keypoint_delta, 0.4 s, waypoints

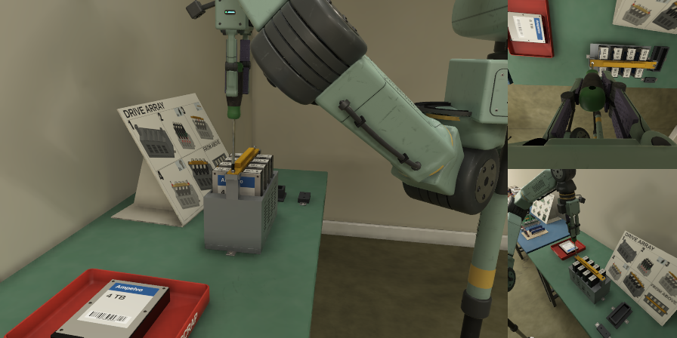R -34 53 765, -2 100 3, 16 -3 99, 31. Base. Camera 385, 0 27 96, 100 -1 0

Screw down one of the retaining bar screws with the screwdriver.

R498502499491499540513501457
